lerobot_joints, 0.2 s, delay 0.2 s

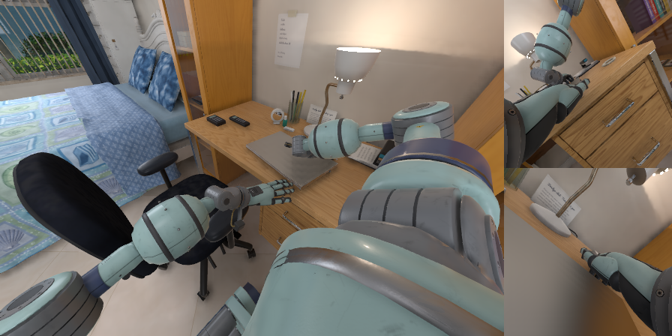R joints -40 91 9 99 36 -97 124, 305 -718 726, -22 -35 -91, -19 -90 39, 0, tips 65 95 80, 23 80 105, 5 85 111, -13 79 106. L joints 61 -14 -91 76 83 -33 -26, 311 -359 718, -9 -36 -93, 22 90 -37, 28, tips 56 -104 74, 26 -140 101, 4 -154 102, -18 -145 97. Torso joints 252. Camera 106 -60 1206, 53 -53 -65, -70 -71 1
{"right_j1.pos": -39.9, "right_j2.pos": 91.4, "right_j3.pos": 8.6, "right_j4.pos": 99.4, "right_j5.pos": 36.1, "right_j6.pos": -96.8, "right_j7.pos": 123.9, "right_grip.pos": 0, "right_thumb_x.pos": 64.6, "right_thumb_y.pos": 95.5, "right_thumb_z.pos": 79.6, "right_index_x.pos": 23.4, "right_index_y.pos": 80.1, "right_index_z.pos": 105.1, "right_middle_x.pos": 4.8, "right_middle_y.pos": 84.6, "right_middle_z.pos": 111.2, "right_ring_x.pos": -13.4, "right_ring_y.pos": 78.7, "right_ring_z.pos": 106.2, "left_j1.pos": 61.2, "left_j2.pos": -13.8, "left_j3.pos": -90.9, "left_j4.pos": 75.6, "left_j5.pos": 83.0, "left_j6.pos": -32.9, "left_j7.pos": -26.3, "left_grip.pos": 29, "left_thumb_x.pos": 55.8, "left_thumb_y.pos": -104.0, "left_thumb_z.pos": 74.2, "left_index_x.pos": 26.1, "left_index_y.pos": -140.3, "left_index_z.pos": 101.0, "left_middle_x.pos": 4.1, "left_middle_y.pos": -153.6, "left_middle_z.pos": 101.8, "left_ring_x.pos": -17.6, "left_ring_y.pos": -145.2, "left_ring_z.pos": 97.2, "t1.pos": 252.3}

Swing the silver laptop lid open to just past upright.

{"right_j1.pos": -40.0, "right_j2.pos": 91.4, "right_j3.pos": 8.6, "right_j4.pos": 99.9, "right_j5.pos": 36.2, "right_j6.pos": -97.2, "right_j7.pos": 124.3, "right_grip.pos": 0, "right_thumb_x.pos": 64.6, "right_thumb_y.pos": 95.4, "right_thumb_z.pos": 79.6, "right_index_x.pos": 23.4, "right_index_y.pos": 80.0, "right_index_z.pos": 105.1, "right_middle_x.pos": 5.3, "right_middle_y.pos": 83.4, "right_middle_z.pos": 111.6, "right_ring_x.pos": -13.4, "right_ring_y.pos": 78.6, "right_ring_z.pos": 106.2, "left_j1.pos": 60.4, "left_j2.pos": -14.1, "left_j3.pos": -91.0, "left_j4.pos": 74.7, "left_j5.pos": 83.2, "left_j6.pos": -32.6, "left_j7.pos": -27.5, "left_grip.pos": 29, "left_thumb_x.pos": 56.0, "left_thumb_y.pos": -104.2, "left_thumb_z.pos": 74.2, "left_index_x.pos": 26.8, "left_index_y.pos": -143.4, "left_index_z.pos": 96.9, "left_middle_x.pos": 4.9, "left_middle_y.pos": -153.1, "left_middle_z.pos": 101.5, "left_ring_x.pos": -17.7, "left_ring_y.pos": -145.2, "left_ring_z.pos": 97.2, "t1.pos": 252.4}
